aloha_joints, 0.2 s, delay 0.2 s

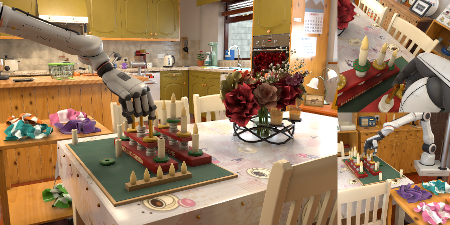R joints -27 14 95 -53 55 75, 688 234 914, 16 20 -97, 80 -59 1, 42, tips 22 22 177, 22 110 179, 9 62 105, -14 57 94, -31 56 84. Torso joints 333. Camera 695 -863 1136, 8 98 -18, 100 -9 -1
[-0.480, 0.248, 1.653, -0.923, 0.964, 1.306, 0.31, 0.022, 0.022, 0.177, 0.022, 0.110, 0.179, 0.009, 0.062, 0.105, -0.014, 0.057, 0.094, -0.031, 0.056, 0.084, 0.333]

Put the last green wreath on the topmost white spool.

[-0.468, 0.077, 1.832, -0.910, 0.947, 1.303, 0.31, 0.022, 0.023, 0.177, 0.022, 0.110, 0.179, 0.009, 0.062, 0.105, -0.014, 0.057, 0.093, -0.029, 0.055, 0.085, 0.333]
